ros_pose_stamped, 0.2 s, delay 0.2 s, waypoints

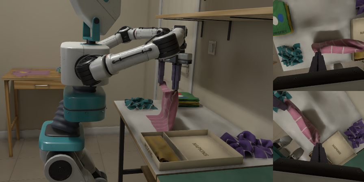R 464 -101 230, 0 0 -100, 65 -76 0, 2. L 462 115 215, 1 -1 -100, -1 -100 1, 2. Base. Camera -30 -1318 513, 23 94 -23, 97 -23 5
right_pose: {position: {x: 0.4642, y: -0.1008, z: 0.2304}, orientation: {x: 0.937, y: 0.349, z: 0.002, w: 0.001}}
right_gripper: {position: 0.0024}
left_pose: {position: {x: 0.4624, y: 0.1151, z: 0.2155}, orientation: {x: 1.000, y: -0.006, z: 0.004, w: 0.004}}
left_gripper: {position: 0.0020}
base: {forward: 0.0000, left: 0.0000, turn_left: 0.000}

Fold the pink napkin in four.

right_pose: {position: {x: 0.4407, y: -0.1064, z: 0.2573}, orientation: {x: 0.937, y: 0.349, z: 0.000, w: 0.000}}
right_gripper: {position: 0.0000}
left_pose: {position: {x: 0.4334, y: 0.1098, z: 0.2452}, orientation: {x: 1.000, y: -0.006, z: 0.006, w: 0.003}}
left_gripper: {position: 0.0000}
base: {forward: 0.0006, left: 0.0000, turn_left: -0.001}
